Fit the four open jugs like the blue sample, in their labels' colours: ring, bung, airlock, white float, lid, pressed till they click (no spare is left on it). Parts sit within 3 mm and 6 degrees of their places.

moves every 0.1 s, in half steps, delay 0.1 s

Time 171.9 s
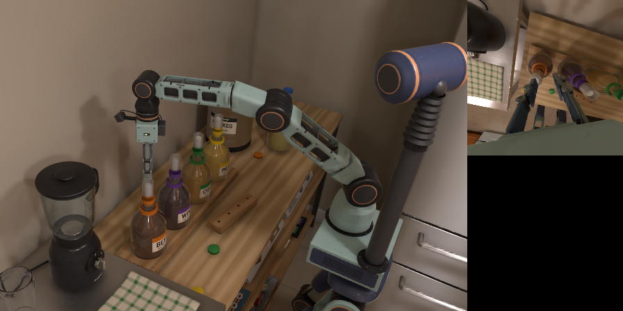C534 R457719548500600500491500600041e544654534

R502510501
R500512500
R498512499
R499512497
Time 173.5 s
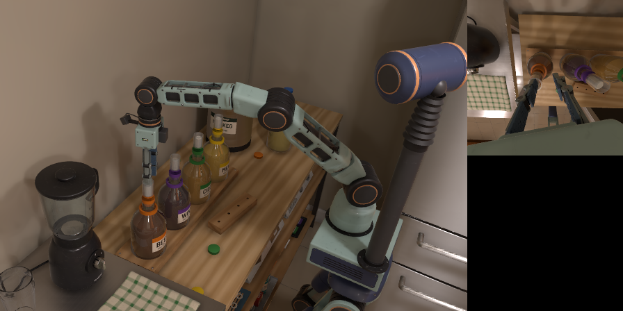C534 R459724548500600499518501598041e545652533

R509504501501538498500
R504504500501532498500
R504504500501524498500
R504504500501514498500
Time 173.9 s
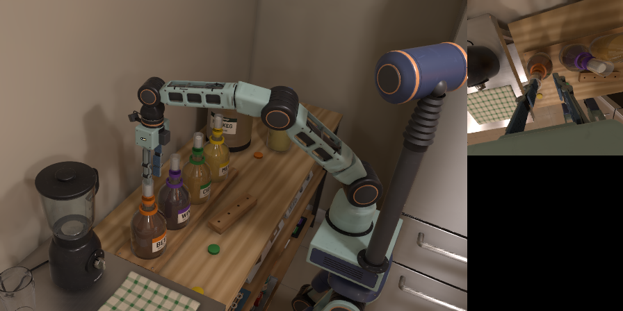C534 R460724548499600500543500590041e547650531

R502504501
R499500502
R499496502
R500492500
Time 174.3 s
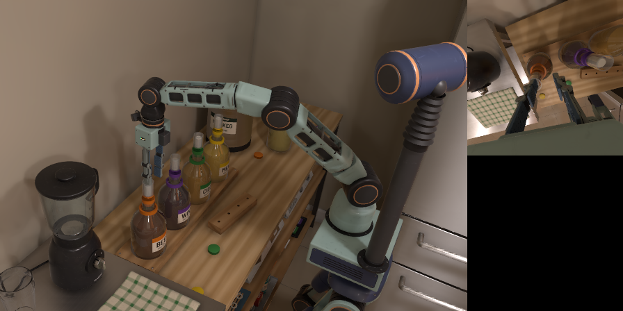C534 R461724548500600500548500588041e547650531

R500488500
R501484498
R499482497
R495484492
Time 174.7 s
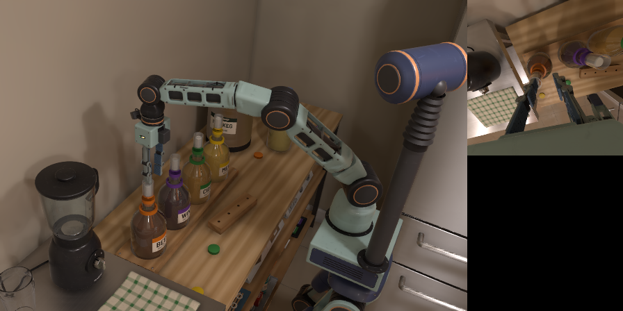C534 R461722548500600500548500588041e547649531

R492490486
R486494476
R483498469
R488500477
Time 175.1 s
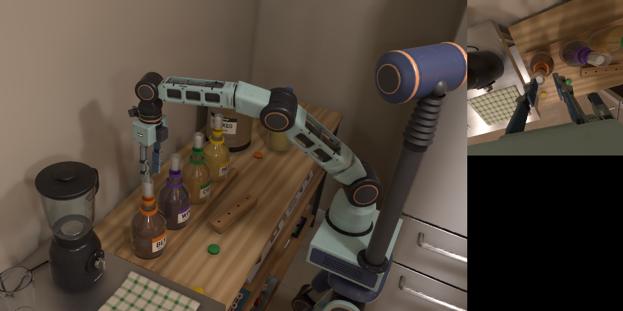C534 R459719545500600500548500588041e546651530

hold
hold
hold
hold
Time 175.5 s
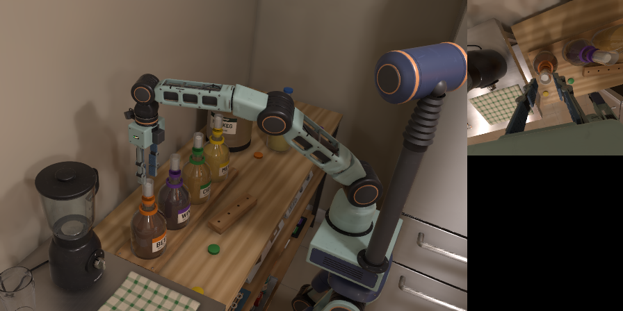C534 R458719542500600500548500588041e544653529

R506484501
R516464500
R538446499
R553442497
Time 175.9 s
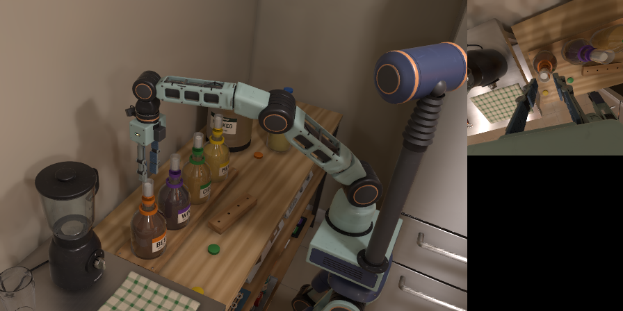C534 R459715542500600500548500588041e546651529

R551450496
R536466498
R519484500
R509492501
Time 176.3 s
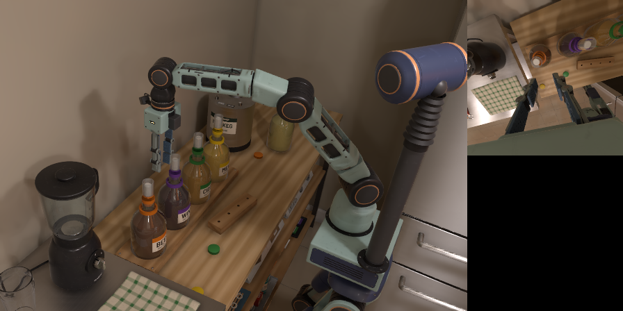C534 R469705541499600500548500588041e556641528

hold
hold
hold
hold
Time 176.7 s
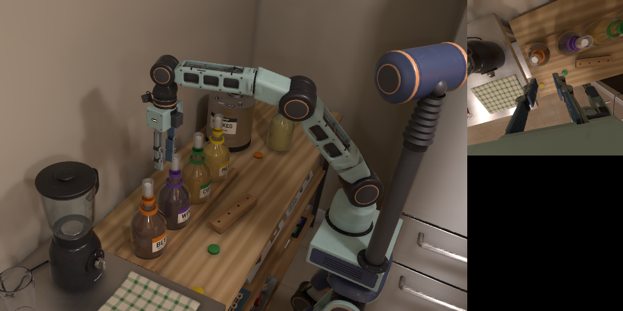C534 R470704541500600500548500588041e557640528

B500496500
B500489500
B500481500
B500474500
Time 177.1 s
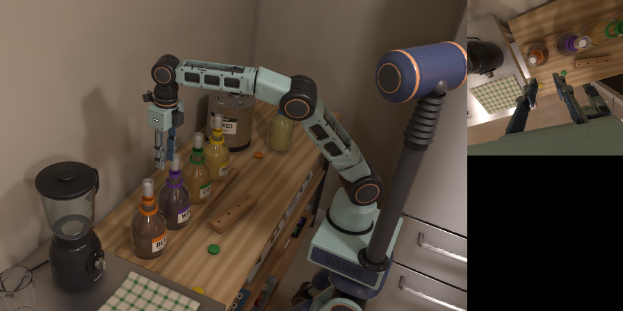C534 R471704544500600500548500588041e558640530

B500470500
B500468500
B500469500
B500472500
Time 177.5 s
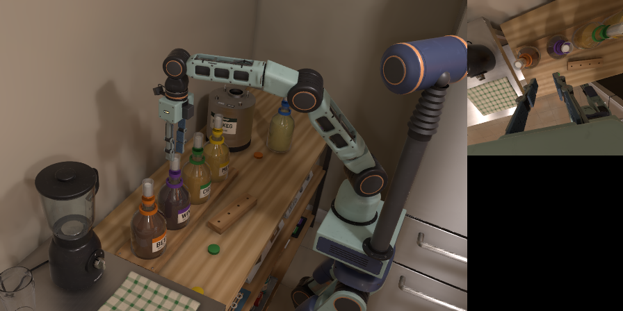C534 R478704556500600500548500588041e563640541

B500476500
B500482500
B500490500
hold
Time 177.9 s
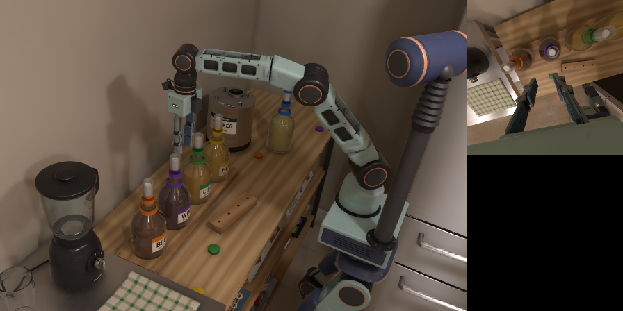C534 R482704564500600500548500588041e568640550

hold
hold
hold
hold
R508520495500496500500
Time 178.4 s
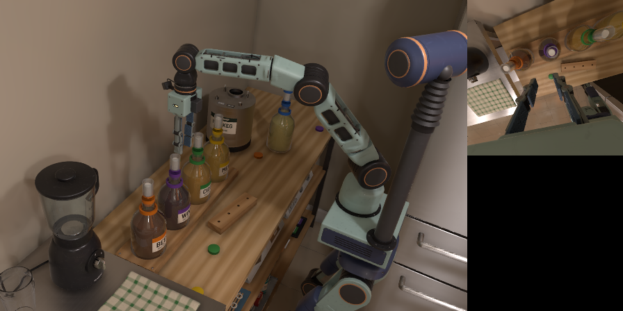C534 R482704564500600500548500588041e569640551

R517544491500490500500
R527568486500484500500
R532586484500482500500
R535592484500480500500
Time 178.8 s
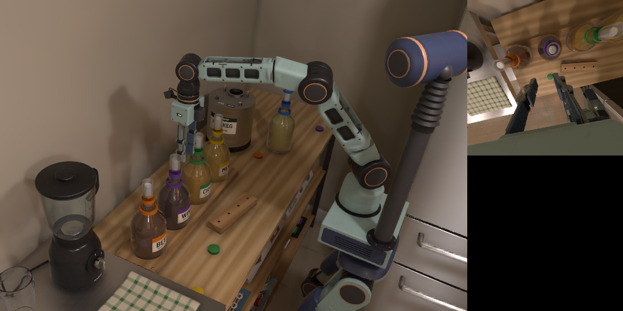C534 R485713562500600500542500591041e572637550

R537594485500480500508
R538596483500480500500
R537596480500480500500
R536594482500478500500
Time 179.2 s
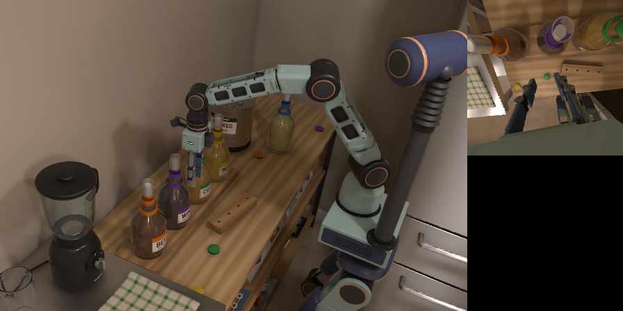C534 R493734559500600500528500596049e575635548

R538594483500478500500
R537592485500480500500
R537596485500480500512
R537596485499480502500
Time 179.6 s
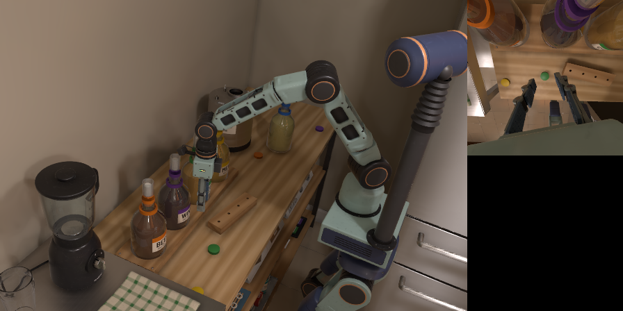C534 R501754555500600500512500599049e574636547

R536592482499480502500e476520490
R535588484500482500500
R530578485500486500500
R522558490
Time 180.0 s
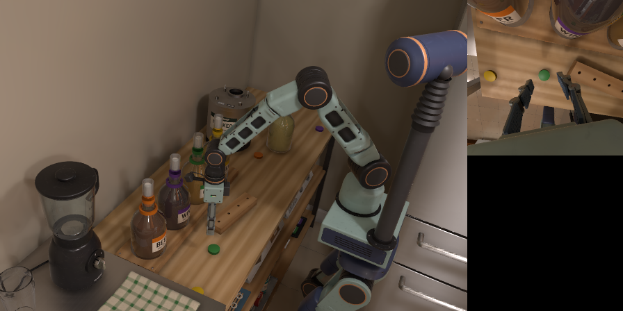C534 R509775551500600500497500600061e568641546

R516538493500498500500
R509520496
R504508498
R500502500
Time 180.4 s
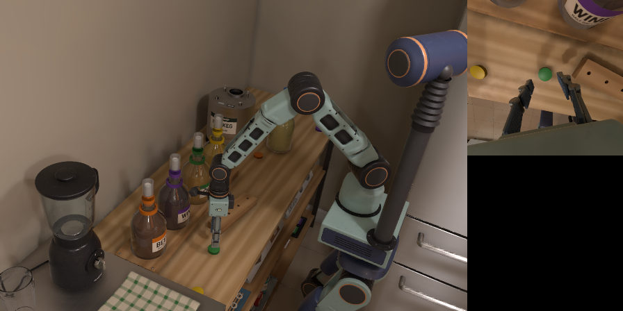C534 R512784550500600500494500600061e565644545

hold
hold
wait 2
R500522500
R500546500
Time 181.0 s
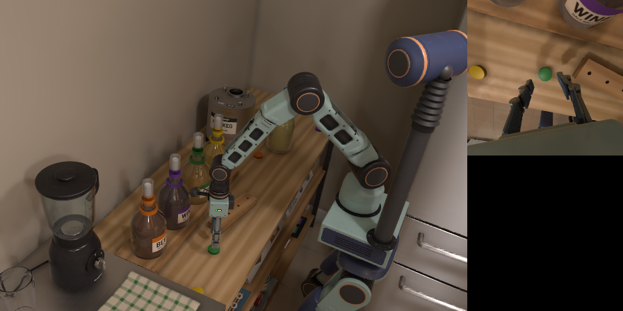C534 R512785550500600500494500600061e565644545

R500554500
R500544500
R502528501
R500514500499500502473
